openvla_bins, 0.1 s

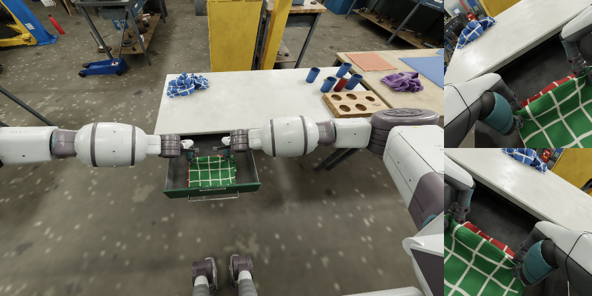R 24 47 814, -5 70 71, -13 -71 69, 0, tips 21 43 153, 30 60 154, 7 61 154. L -164 62 805, 9 69 72, 3 72 -70, 0, tips 21 -46 153, 32 -64 155, 5 -62 153. Base. Camera 1443, 0 -55 -84

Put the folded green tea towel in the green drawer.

127 126 138 131 128 128 1 128 128 128 128 128 128 128 128 128 128 126 138 131 128 128 0 128 128 128 128 128 128 128 128 128 128 128 128
